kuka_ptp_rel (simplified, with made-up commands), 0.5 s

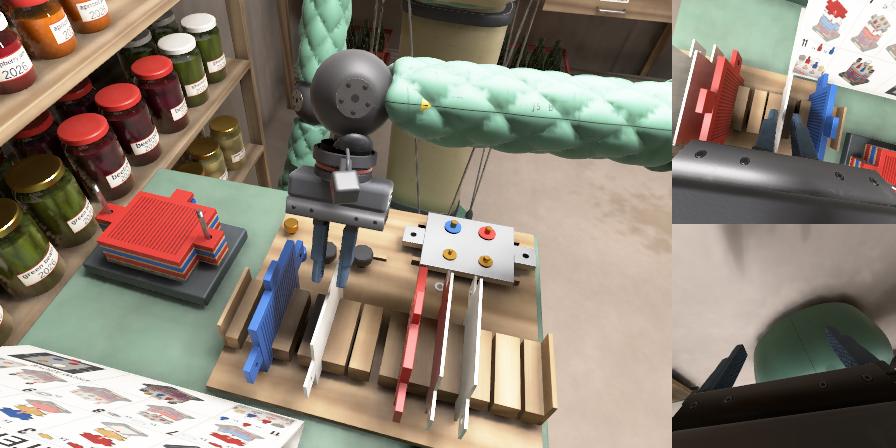R joints 23 -4 126 29 105 48 8, 267 -297 198, -36 34 -87, -87 -46 18, 110. L joints 64 29 -75 103 41 -89 -105, 826 32 1005, 46 6 -89, 12 -99 0, 19. Torso joints 815. Base. Camera 1115 158 1441, -62 -25 -74, -37 93 -1

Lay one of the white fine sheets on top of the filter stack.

L: PTP_REL {A1 -1.24, A2 -0.33, A3 -1.19, A4 -1.22, A5 -1.85, A6 1.40, A7 0.15}
